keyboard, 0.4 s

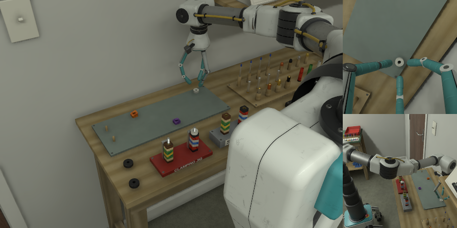R 88 699 1091, 0 100 0, -51 0 86, 35, tips 0 -24 200, 21 12 200, -20 12 200. Camera 748, -1 62 79, 100 1 0

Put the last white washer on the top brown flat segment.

> f25 x1
